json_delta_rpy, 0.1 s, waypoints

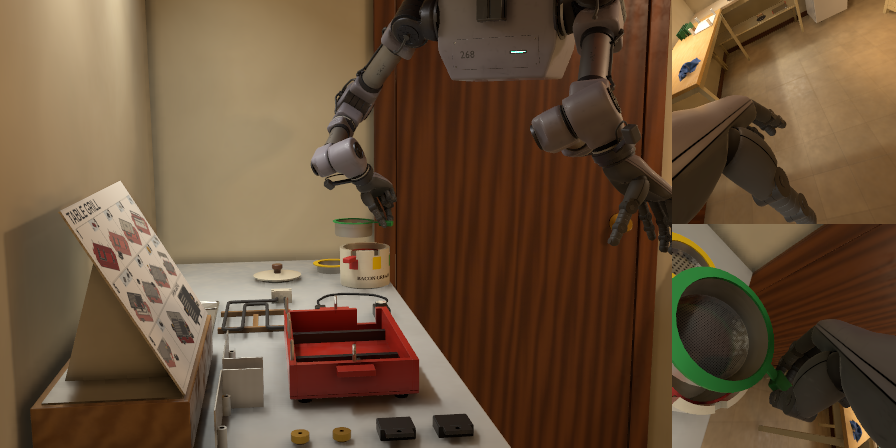R 47 -307 1032, -9 41 -91, -98 -22 -1, 16, tips 14 31 124, 22 62 125, 5 62 125, -12 43 56, -28 40 51. L 562 422 1120, 24 2 -97, 72 -67 17, 96, tips 15 12 123, 26 -105 124, 5 -106 125, -16 -106 122, -40 -102 103. Base. Camera 1795 610 1334, -84 -52 -15, -52 85 -1

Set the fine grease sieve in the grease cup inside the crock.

{"right": {"position": {"x": -26.2, "y": 23.4, "z": -11.8}, "rotation": {"roll": -0.3, "pitch": 0.5, "yaw": 10.1}, "grip": 0.01, "thumb": {"thumb_x": 5.4, "thumb_y": 34.8, "thumb_z": -16.1}, "index": {"index_x": -1.0, "index_y": -18.0, "index_z": -7.0}, "middle": {"middle_x": 0.0, "middle_y": -16.6, "middle_z": -7.8}, "ring": {"ring_x": 0.2, "ring_y": -0.4, "ring_z": 0.2}, "little": {"little_x": 0.4, "little_y": -0.7, "little_z": 0.5}}, "left": {"position": {"x": -0.1, "y": 0.2, "z": 0.1}}, "base": {"forward": 0.2, "left": 0.3, "turn_left": 0.0}}
